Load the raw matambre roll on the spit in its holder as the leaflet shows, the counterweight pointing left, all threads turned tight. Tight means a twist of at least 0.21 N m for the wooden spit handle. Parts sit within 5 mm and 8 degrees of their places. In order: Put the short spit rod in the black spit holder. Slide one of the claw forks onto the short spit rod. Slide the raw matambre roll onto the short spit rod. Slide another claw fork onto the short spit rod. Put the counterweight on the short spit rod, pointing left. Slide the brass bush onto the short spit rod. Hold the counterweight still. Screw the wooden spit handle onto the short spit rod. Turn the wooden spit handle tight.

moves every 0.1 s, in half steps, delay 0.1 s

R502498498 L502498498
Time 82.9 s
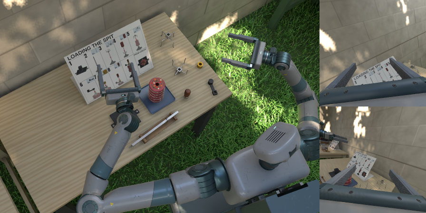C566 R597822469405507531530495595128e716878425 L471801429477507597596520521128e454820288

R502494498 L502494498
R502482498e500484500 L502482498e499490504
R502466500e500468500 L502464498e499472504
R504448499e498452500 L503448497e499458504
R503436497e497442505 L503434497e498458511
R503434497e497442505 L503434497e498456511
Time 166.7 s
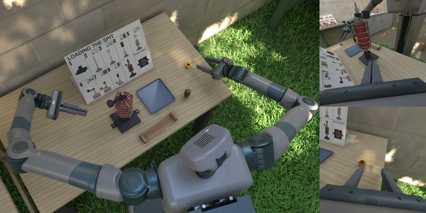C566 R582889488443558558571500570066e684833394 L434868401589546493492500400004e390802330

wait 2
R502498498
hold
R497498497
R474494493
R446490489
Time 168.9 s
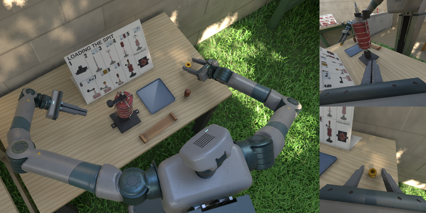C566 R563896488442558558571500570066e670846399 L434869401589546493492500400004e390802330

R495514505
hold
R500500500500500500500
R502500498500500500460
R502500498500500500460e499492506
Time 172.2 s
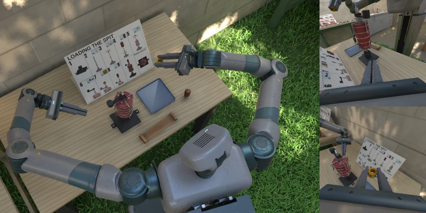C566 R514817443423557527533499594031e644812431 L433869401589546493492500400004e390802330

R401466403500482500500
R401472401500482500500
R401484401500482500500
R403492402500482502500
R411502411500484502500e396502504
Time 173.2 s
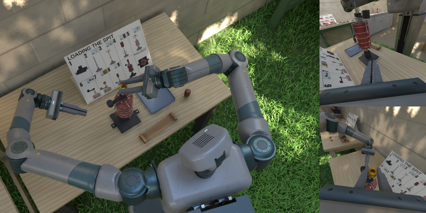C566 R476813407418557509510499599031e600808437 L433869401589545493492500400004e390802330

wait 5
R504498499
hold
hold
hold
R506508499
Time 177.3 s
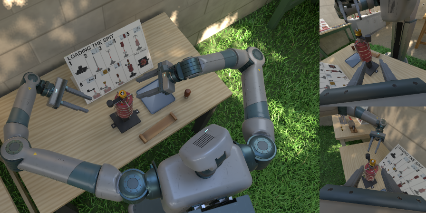C566 R497814408427568496493499600066e617802438 L441844401586549484479504402050e390792329

R611548533504464471500 L536414498504514501500
R606558539506464470500 L536420498504512501500e507468521
R603568539508462470500 L540426497504512501500e508464517
R599572540510464469500 L546434494504512501500
R595576541512464471500 L557460488504510501500
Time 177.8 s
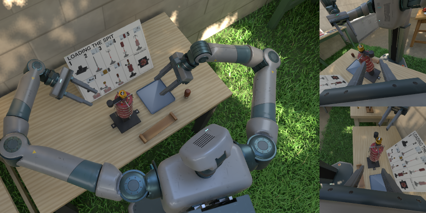C566 R520826417446582482466499594066e634801436 L449826402583551478470508405050e390785331

R591576542512466471500 L564486482504508499500
R589582542515464472500 L569514479
R587584543516464472500 L569528479
R583588544517464474500 L561532481
R579590542519466475500e519510492 L550528483500500500500
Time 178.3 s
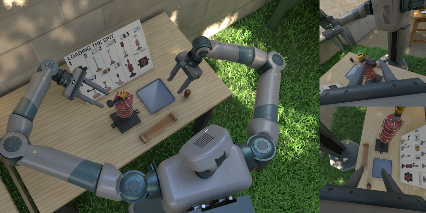C566 R539843426470593479442499582066e640804434 L462826398582551475465510407050e390784332

R577592543519466475500e519512492 L532518489
R573592544522466477500
R568596541524466478500
R561596538524466480500
R552590532523468483500
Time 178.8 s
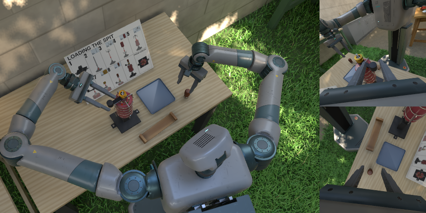C566 R554864436490599489423499564066e644807432 L467830397582551475465509407050e390785331

R538580525519472486500
R524560515514480491500
R512542508511488494500
R507520503
hold
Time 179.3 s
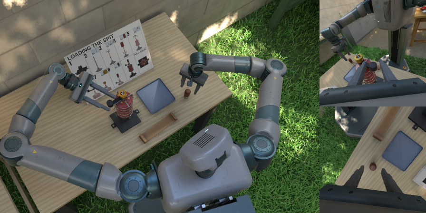C566 R560879440500600500413500550066e645813430 L467830397582551475465510407050e390785331

R502500500
hold
R502500500500498500500
hold
R502498498
R500502498
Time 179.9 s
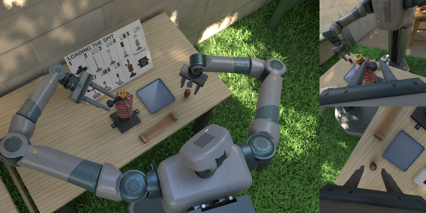C566 R560879440500600500413500549066e645813430 L467830397582551475465510407050e390785331

R500520498
R500542498 L503500497
R500560498
R500564498 L504498499500500500460
R502556498 L502498500500500500460
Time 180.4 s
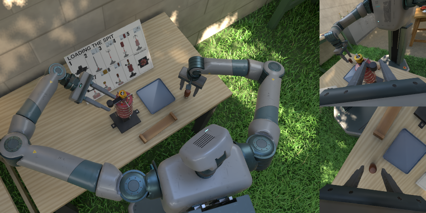C566 R560888440500600500413500549066e644818429 L467830397582551475465510407033e390785331

R502540498 L502498498500500500467
R502522498
hold
hold
R502500500500502500460
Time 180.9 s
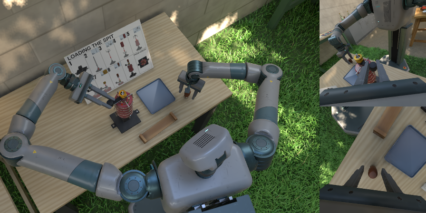C566 R560894440500600500413500549066e644821428 L467830396582551475465510407026e390785331

R502500500500502500460
R502498500500500500460
R502498498500500500469
hold
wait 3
R500470500500496500500 L504494499499500504500
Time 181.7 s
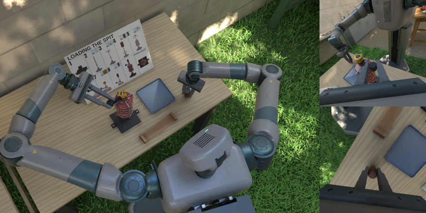C566 R560894440500600500413500550030e644821428 L467830396582551475465510407026e390785331

R500438500500490500500 L502492500495500507500
R498400498500480500500 L502490500494500511500
R495380495500472500500 L502488498492500512500
R486368493500466500500 L502488498492500512500
R479366490500462500500 L502488498494500510500
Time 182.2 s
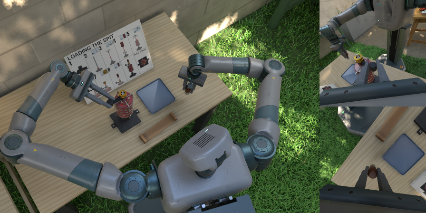C566 R559877440500600500408500539030e644814430 L467829397578556473465503406026e391783333

R473368487500462500500
R466370483500462500500 L502494498498500502500
R457372481500462500500e445420522
R450374478500462500500
R444380475500462500500e436394518 Le503496505
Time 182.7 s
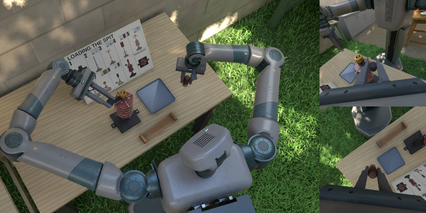C566 R550846437500600501400499508030e634794436 L467828397576558471465500406026e391780334

R437386473500462500500e431382511
R430388470500462500500e428382505
R423390467500462500500e416402502
R417398465500462500500e413408496
R410406464500462500500e406410490
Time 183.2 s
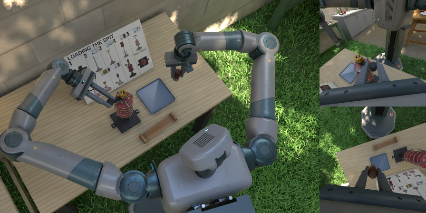C566 R535823430500600501402500480030e618771437 L467828397576558471465500406026e392780334

R406412463500462500500e401424486
R401420460500462500500e394440484
R397428457500462502500e391440476
R390436456500462502500e390432466
R388446453500464502500
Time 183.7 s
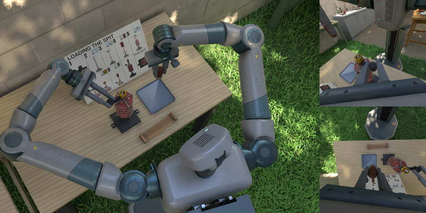C566 R515808423500600500411500455030e600758434 L467828397576558471465500406026e392780334

R383456451500464502500
R381472450500462502500
R381484450500462502500
R392500456500466502500
R410508460502472502500
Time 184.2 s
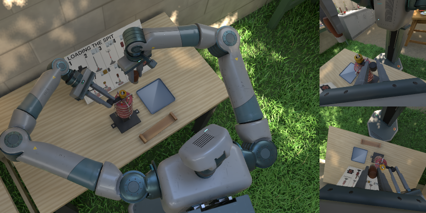C566 R487801412500600500428500430030e569751424 L467828396576558471465500406026e392780335

R434514471502480502500
R459512480500486502500
R479506490500492502500
R495502495
hold
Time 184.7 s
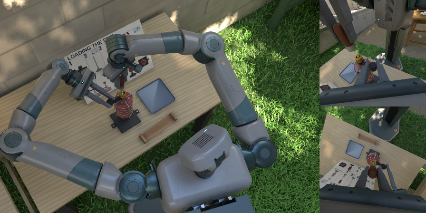C566 R477803408500600500436500423030e560752420 L467828396576558471465500406026e392780335

hold
hold
R505504493
R506512490
R508524490
R507532492e499514506
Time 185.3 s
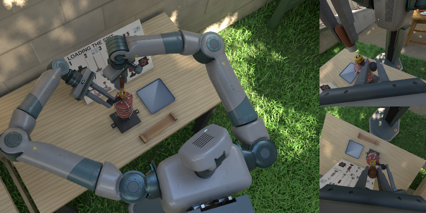C566 R477804407500600500436500423030e560753420 L467828396576558471465500406026e392780335

R505536495
R503532497
R503526497
R503518497
R503510497
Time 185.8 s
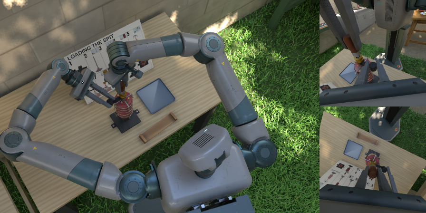C566 R478811406500600500436500423030e561756422 L467828396576558471465500406026e392780335

hold
R502500498
hold
hold
R504504499
R504510499
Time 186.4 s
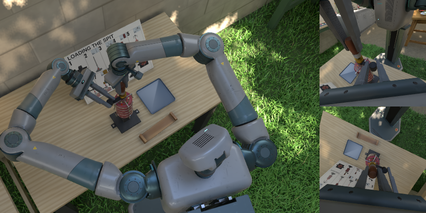C566 R478813406500600500436500423030e561757422 L467828396576558471465500406026e392780335

R506512499
R506508499500508500500
R505502497498544500500
R505502497498586500500
R503502497498616500500
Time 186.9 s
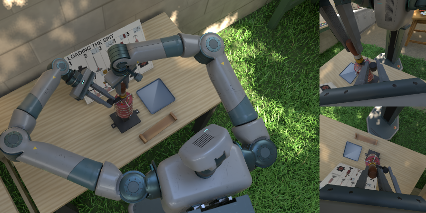C566 R478815407500600500421500439030e562757423 L467828396576558471465500406026e392780335

R503502497498628500500
R503502497498632500500e502474491
R503502497498634500500
R503502497498634500500
R503502497498634500500
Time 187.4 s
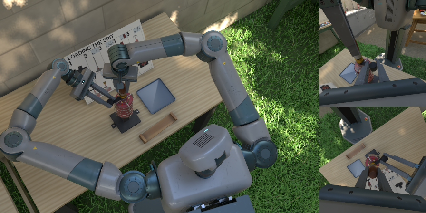C566 R478815407500600501402500521030e562751421 L467828397577558471465500406026e392780335

R503502497498634502500
R503502497498634502500e503468485
R504502499498634502500
R504502499498632500500
R503502497498632500500
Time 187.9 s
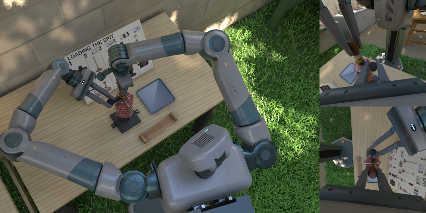C566 R478815407500600500464500593030e563744418 L468828396577557471465500406026e392780335

R503502497498634500500e497462476
R503502497498634500500
R503502497498634500500
R503502497498632500500
R503502497498632500500
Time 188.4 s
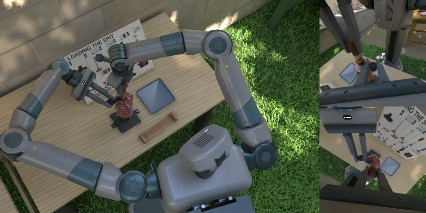C566 R478815407500600500558500582030e563735412 L467828396577558471465500406026e392780335

R505502497498632500500
R505502497498634500500
R503502497498634500500e484460456
R503502497498634500500
R503502497500632500500
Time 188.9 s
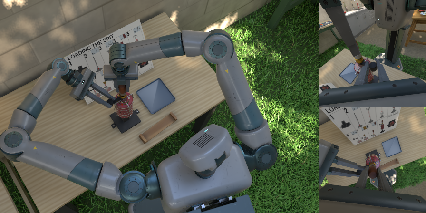C566 R478815407500600500600500496030e562726404 L467828396576558471465500406026e392780335

R503502497500632500500
R503502497500632500500
R503502497498632500500
R503502497500630500500e481486469
R503502497500624500500e487500488
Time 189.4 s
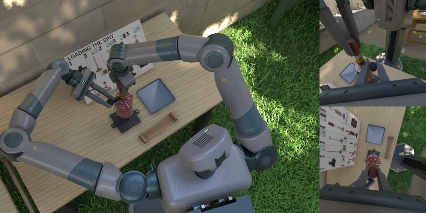C566 R478815407499600500544500410030e557716391 L467828396576558471465500406026e392780335

R503502497500590500500
R504502499498548500516
hold
hold
R503498497500500500500
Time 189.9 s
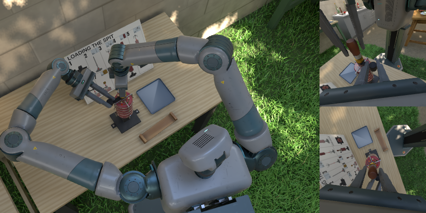C566 R478815407500600500505500400046e557716390 L467828396576558471465500406026e392780335

R503496497500496500500
R503496497500458500500
R503498497500414500500
R502500500500380500500
R504500499502368500500
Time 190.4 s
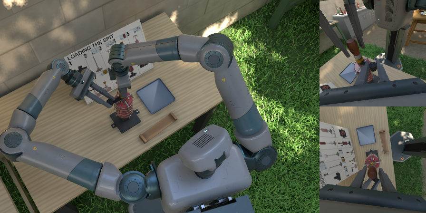C566 R479815406500600500544500410046e559719396 L467828396576558471465500406026e392780335

R502498500500364500500
R503498497500362500500
R502498498500362500500
R503498497500364502500
R502498500500364502500
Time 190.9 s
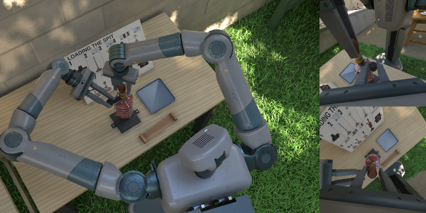C566 R478815406500600500600500491046e562729407 L467828396576558471465500406026e392780335

R504498499500364500500
R503498497500362500500
R503498497500362500500
R502498498500362500500
R502500500500362500500e497544525
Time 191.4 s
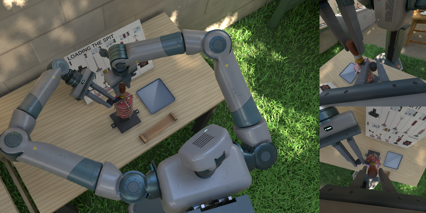C566 R478815406500600500559500581046e563739415 L467828396576558471465500406026e392780335

R502500500500364502500
R503498497500364502500
R503498497500362500500
R503498497500362500500
R502500500500362500500
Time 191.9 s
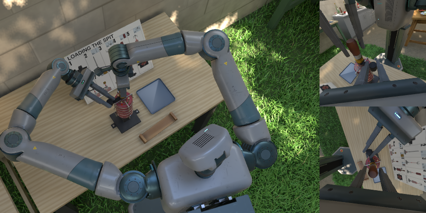C566 R479815407500600500471500596046e563746419 L467828396576558471465500406026e392780335

R503500497500364500500
R504498499502364500500
R503498497502362500500e493530508
R503498497500362500500
R502498498500362500500
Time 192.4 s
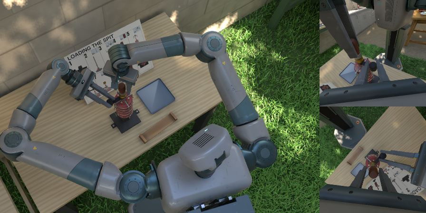C566 R479815407500600500403500525046e562754422 L467828396576558471465500406026e392780335

R502498498500362500500
R502498500500362500500
R503498497500362500500
R503498497502368500500
R503498497502404500500
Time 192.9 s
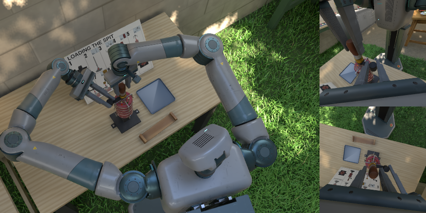C566 R478815407500600500429499430046e561761424 L467828396576558471465500406026e392780335

hold
R504498499500482500500
R502498498500496500460
R503498497500500500460
R503498497500500500468
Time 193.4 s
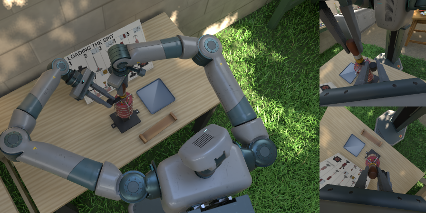C566 R478815407500600500455500411031e561763424 L467828397576558471465500406026e392780335

hold
hold
hold
R502498500500546500500
R502498500500590500500e503482495
R504498499500624500500
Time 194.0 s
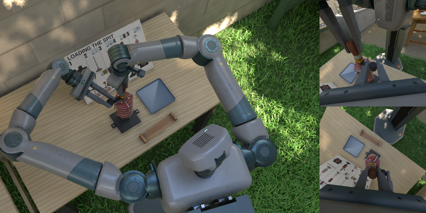C566 R478815407500600500444500417030e561763424 L467828397576558471465500406026e392780335

R503498497500632500500
R503498497500634500500
R504498499500634500500
R504498499500634500500
R504498499498634500500
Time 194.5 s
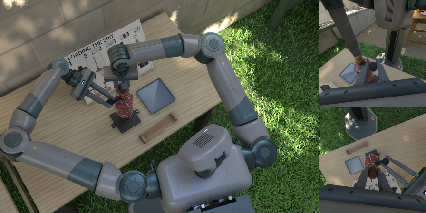C566 R478815407500600500400500501030e562757423 L467828397577558471465500406026e392780334

R504498499498634500500e502470489
R505498497498634500500
R505498497498634500500
R505498497500634500500
R504498499498634500500
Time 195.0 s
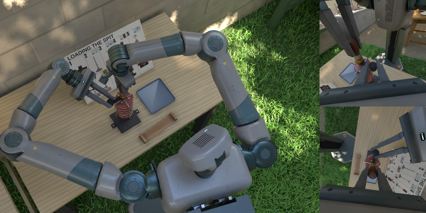C566 R478815406500600500455499589030e563748420 L468828396577557471465500406026e392780335

R504498499498634500500
R503498497498634500500
R505498497500634500500e497462478
R505498497500634500500
R505498497498634500500
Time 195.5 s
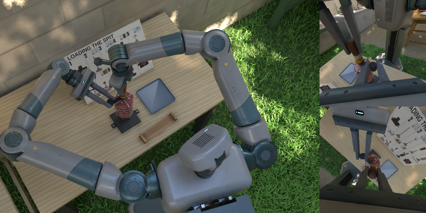C566 R478815407500600501551500586030e563740416 L468828396577557471464500407026e392780335

R503498497498634500500
R503498497498634500500
R503498495498634500500e490458465
R503498495498634500500
R503498495498634500500
